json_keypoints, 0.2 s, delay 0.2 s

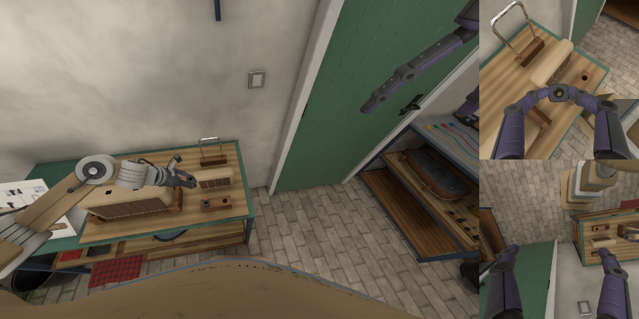R 312 -264 1446, 0 0 -100, 0 100 0, 126, tips 0 -74 146, 0 74 147. L 416 213 1032, 45 -36 -82, -63 -78 0, 27, tips 0 21 145, 0 -22 145. Base. Head 2 52. Camera 89 3 1588, 61 2 -79, 3 -100 0
{"right": {"points": [312.3, -263.8, 1565.7, 312.0, -336.8, 1445.6, 312.1, -190.7, 1445.7], "thumb": [0.0, -74.4, 146.1], "index": [0.0, 73.6, 146.7]}, "left": {"points": [362.6, 255.9, 1130.1, 401.7, 194.3, 1032.0, 431.2, 231.1, 1031.9], "thumb": [0.0, 21.3, 144.8], "index": [0.0, -22.4, 145.4]}, "base": [0.0, 0.0, 0.000], "head": [0.034, 0.908]}

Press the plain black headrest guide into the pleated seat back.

{"right": {"points": [312.2, -262.9, 1565.8, 312.0, -336.1, 1445.9, 312.2, -190.0, 1445.7]}, "left": {"points": [335.9, 322.1, 1146.8, 393.7, 280.9, 1048.7, 405.8, 311.0, 1048.6], "thumb": [0.0, -6.0, 131.6], "index": [0.0, 17.6, 124.3]}, "head": [0.031, 0.906]}
